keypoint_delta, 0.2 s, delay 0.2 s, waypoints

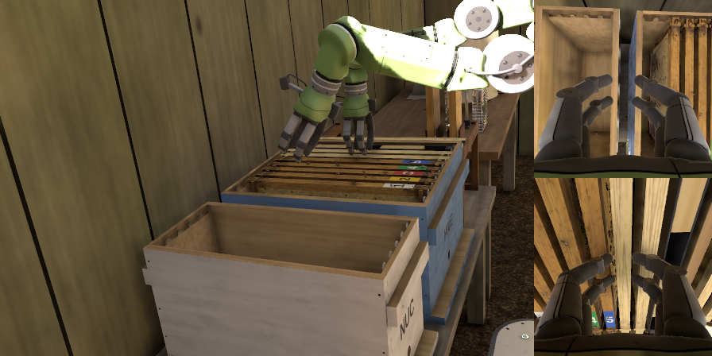R 197 454 1444, 0 100 0, 46 0 89, 26, tips 18 -22 147, 18 21 147, -18 21 147, -18 -21 147. L 18 340 1125, -44 87 23, 46 0 89, 30, tips 18 23 147, 18 -23 146, -18 -23 147, -18 23 146. Base. Camera 1276, -5 33 94, 99 13 0

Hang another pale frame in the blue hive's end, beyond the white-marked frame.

R512432519501499504497499496t500499500i500500500m500499500r500500500 L500500501502500502498500494i500500500m500500500r500499500 B500499500
